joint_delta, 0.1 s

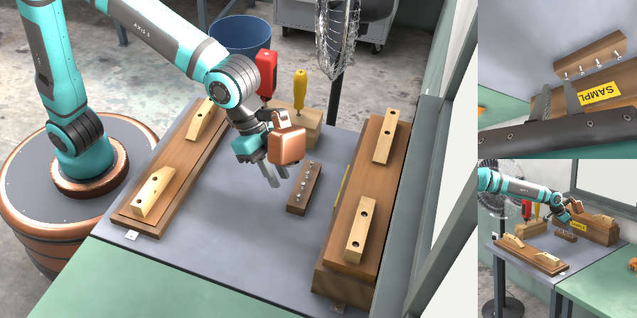R joints 2 5 105 -6 39 10, 809 -35 89, 52 -8 -85, 14 99 0, 22. Camera 1087 -575 800, -39 56 -73, 84 54 -3

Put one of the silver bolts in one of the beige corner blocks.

R501520475556507403500
